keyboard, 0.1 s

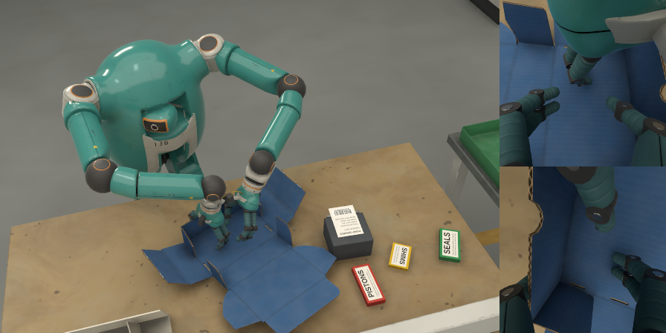R -201 1300 1065, -18 98 11, 80 21 -57, 87, tips 0 -54 145, 12 50 146, -12 50 146. L -117 1282 1064, -40 85 -35, -57 7 82, 67, tips 0 43 142, 12 -41 143, -12 -41 142. Base. Camera 2180, -4 69 72, 100 5 0

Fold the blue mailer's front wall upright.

R> x2 middle 0 1 0 L> d18 r16 w8 i1 q6 l1 x21 thumb 0 -6 -4 index 0 5 -2 middle 0 4 -1
